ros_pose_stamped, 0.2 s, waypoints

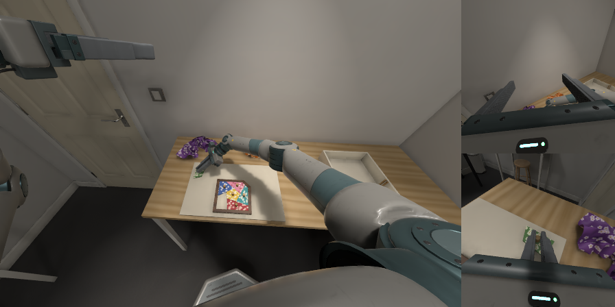R 724 -6 906, 0 75 -66, 100 0 0, 13. L 551 76 1558, 67 -70 -24, -72 -69 2, 128. Camera 134 -23 1638, 66 -20 -73, -29 -96 0
right_pose: {position: {x: 0.7241, y: -0.0063, z: 0.9056}, orientation: {x: -0.642, y: -0.645, z: -0.293, w: 0.293}}
right_gripper: {position: 0.0129}
left_pose: {position: {x: 0.5513, y: 0.0760, z: 1.5579}, orientation: {x: 0.727, y: -0.304, z: 0.564, w: 0.249}}
left_gripper: {position: 0.1280}

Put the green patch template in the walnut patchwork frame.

right_pose: {position: {x: 0.7235, y: -0.0071, z: 0.9050}, orientation: {x: -0.642, y: -0.645, z: -0.293, w: 0.292}}
right_gripper: {position: 0.0084}
left_pose: {position: {x: 0.5514, y: 0.0761, z: 1.5578}, orientation: {x: 0.727, y: -0.304, z: 0.564, w: 0.249}}
